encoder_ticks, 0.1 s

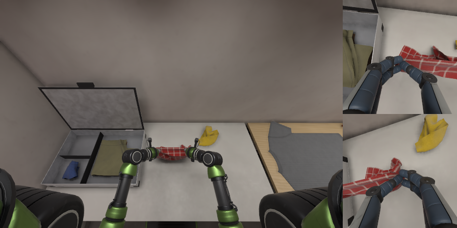R joints -7 -23 119 41 -62 87, 438 -124 209, 50 0 -86, -15 -99 -9, 0, tips 0 -2 145, 12 7 147, -12 9 144. L joints -8 -21 119 39 -67 82, 438 116 209, 51 0 -86, 0 -100 0, 0, tips 0 8 145, 12 -3 146, -12 -3 146. Torso joints 813. Base. Head 0 52. Camera 107 0 1012, 62 0 -79, 0 -100 0
1974,1792,3404,2514,1347,3032,0,0,-2,145,12,7,147,-12,9,144,1956,1809,3402,2492,1281,2976,0,0,8,145,12,-3,146,-12,-3,146,813,0,0,2048,2049,2639

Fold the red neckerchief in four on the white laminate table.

1964,1745,3383,2531,1390,3003,0,0,11,138,12,-7,141,-12,4,142,1948,1765,3381,2504,1319,2953,0,0,-6,139,12,8,141,-12,7,141,813,0,0,2048,2050,2639
